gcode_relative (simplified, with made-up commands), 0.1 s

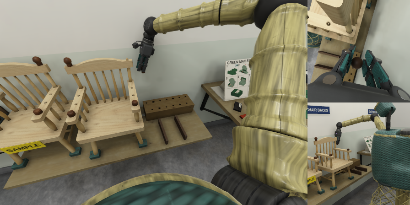R 803 -243 432, 5 31 -95, 99 -17 0, 30. Base. Head -24 43. Camera 126 -34 779, 67 -29 -68, -40 -92 0

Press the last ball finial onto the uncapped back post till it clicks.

G91 G1 X-1.2 Y-0.3 Z24.4 A0.0 B0.0 C0.0 S0.8
